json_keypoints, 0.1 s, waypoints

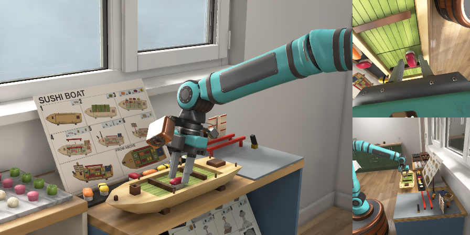R 595 176 70, -3 28 -96, -99 -10 0, 39. Camera -448 1062 596, 74 -62 -25, -64 -77 2
{"arm": {"points": [598.7, 143.3, 185.5, 624.3, 179.4, 70.1, 566.0, 173.4, 70.2]}}

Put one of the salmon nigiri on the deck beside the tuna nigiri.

{"arm": {"points": [615.7, 137.6, 208.8, 641.1, 173.9, 93.5, 582.9, 167.4, 93.5]}}
